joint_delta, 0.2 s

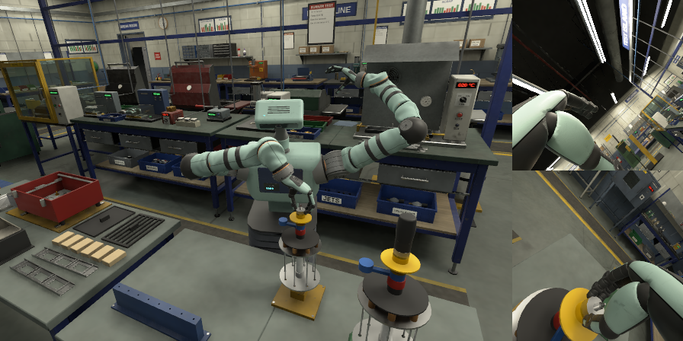R joints 115 36 -63 91 125 -81 34, 451 102 354, 0 -1 -100, 29 96 -1, 18, tips 8 24 104, 20 52 104, 6 57 105. L joints 137 81 15 114 156 -49 74, -154 209 660, -38 -78 -50, 25 43 -87, 81, tips 13 10 103, 18 -89 104, 3 -90 105. Torso joints 185. Base. Camera 1229 133 812, -90 -19 -39, -19 98 -4

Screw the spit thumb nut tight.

R550521443544429526692485t508529487i498490496m499485494 L496498502501500499499500t500500500i500500500 B500500500
